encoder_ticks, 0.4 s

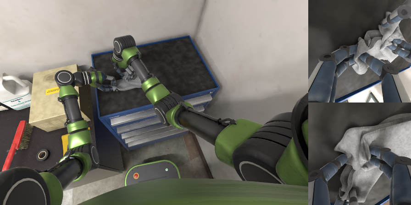R joints -24 38 69 16 -80 149, 651 48 624, -9 -13 -99, -56 -81 16, 44, tips 0 -33 145, 12 28 147, -12 28 147. L joints 10 15 93 71 -90 108, 593 128 630, 14 -52 -85, 22 -82 53, 0, tips 0 7 145, 12 -9 146, -12 -9 147. Torso joints 683. Base. Camera 98 -10 1311, 45 -9 -89, -18 -98 0
1779,2481,2831,2228,1134,3744,44,0,-33,145,12,28,147,-12,28,147,2158,2215,3107,2861,1022,3282,0,0,7,145,12,-9,146,-12,-9,147,683,0,0,2048

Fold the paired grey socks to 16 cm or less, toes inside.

1781,2478,2849,2227,1117,3747,28,0,-25,146,12,19,147,-12,19,147,2158,2215,3108,2862,1022,3282,0,0,-17,131,12,9,138,-12,10,137,683,0,0,2048
